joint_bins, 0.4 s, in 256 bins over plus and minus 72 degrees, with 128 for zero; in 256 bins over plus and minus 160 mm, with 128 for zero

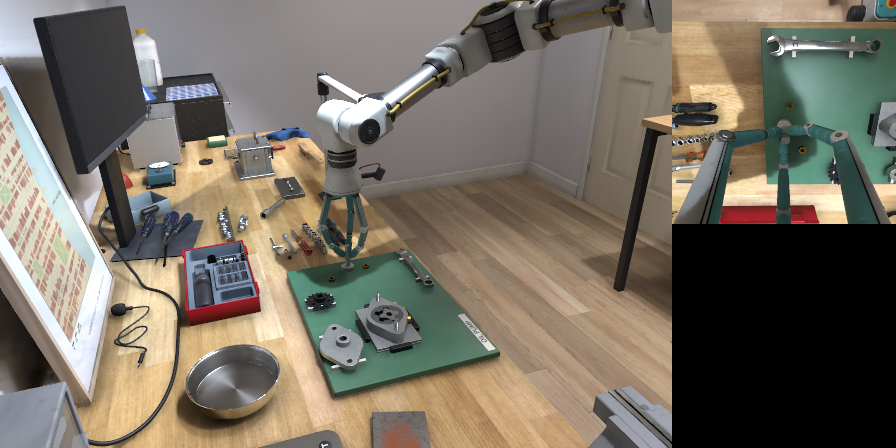R joints 61 67 -84 80 82 -67 -44, 521 -571 60, 0 0 -100, 54 84 0, 7, tips 0 -9 199, 10 5 199, -8 4 199. Torso joints 488. Base. Camera 834 381 605, -26 -86 -43, -95 32 -5

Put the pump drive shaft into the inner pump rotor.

133 133 131 141 127 119 136 0 128 128 128 128 128 128 128 128 128 128 128 128 128
